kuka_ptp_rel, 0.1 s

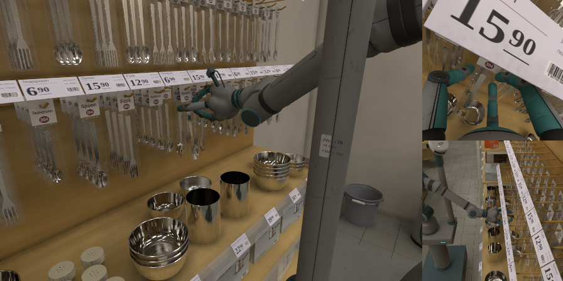R joints -78 -20 47 97 -30 -25 116, 172 698 400, 0 98 -21, 100 0 -1, 40, tips 0 -56 182, 15 8 179, -14 8 178. Camera -432 88 552, 71 63 -31, 66 -75 -1

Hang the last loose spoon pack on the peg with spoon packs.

PTP_REL {A1 -0.14, A2 0.36, A3 0.64, A4 -0.73, A5 1.45, A6 -1.12, A7 -1.32}
GRIP(25.3)
